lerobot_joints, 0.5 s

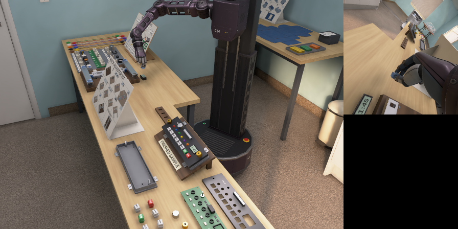R joints 56 84 -81 87 131 -47 -78, 404 -395 894, 2 3 -100, 57 82 4, 3, tips 12 32 104, 20 47 105, 5 48 105, -9 34 49, -17 32 45. Torso joints 702. Base. Camera 1742 823 1707, -67 -50 -55, -59 80 0
{"j1.pos": 55.5, "j2.pos": 84.2, "j3.pos": -81.2, "j4.pos": 86.8, "j5.pos": 130.8, "j6.pos": -46.9, "j7.pos": -77.6, "grip.pos": 3, "thumb_x.pos": 12.4, "thumb_y.pos": 32.4, "thumb_z.pos": 103.9, "index_x.pos": 20.3, "index_y.pos": 47.0, "index_z.pos": 105.4, "middle_x.pos": 5.4, "middle_y.pos": 48.1, "middle_z.pos": 104.6, "ring_x.pos": -8.6, "ring_y.pos": 33.8, "ring_z.pos": 49.1, "little_x.pos": -17.3, "little_y.pos": 32.4, "little_z.pos": 45.0, "t1.pos": 701.8, "forward.pos": 0.0, "left.pos": 0.0, "turn_left.pos": 0.0}

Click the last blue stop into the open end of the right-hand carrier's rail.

{"j1.pos": 55.5, "j2.pos": 84.2, "j3.pos": -81.2, "j4.pos": 86.7, "j5.pos": 130.9, "j6.pos": -47.0, "j7.pos": -77.8, "grip.pos": 0, "thumb_x.pos": 15.3, "thumb_y.pos": 52.6, "thumb_z.pos": 95.3, "index_x.pos": 17.6, "index_y.pos": 35.8, "index_z.pos": 100.8, "middle_x.pos": 4.6, "middle_y.pos": 38.3, "middle_z.pos": 99.8, "ring_x.pos": -8.8, "ring_y.pos": 33.9, "ring_z.pos": 48.7, "little_x.pos": -16.8, "little_y.pos": 32.3, "little_z.pos": 45.2, "t1.pos": 701.8, "forward.pos": -1.3, "left.pos": -1.1, "turn_left.pos": -0.6}
